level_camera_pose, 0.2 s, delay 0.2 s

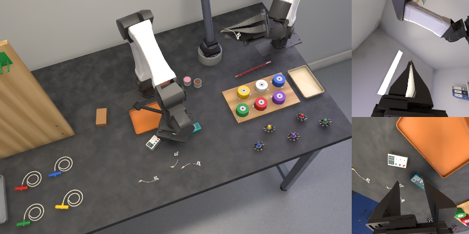R -97 999 513, 2 100 -2, 26 2 96, 58. L 106 700 690, -74 -54 -41, 11 49 -86, 4. Camera 1863, -5 87 50, 100 6 0
R476750378502600498526502596058 L526675423426446459511549414004

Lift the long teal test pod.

R489750383501600498483502599058 L526675423426446459511549414000
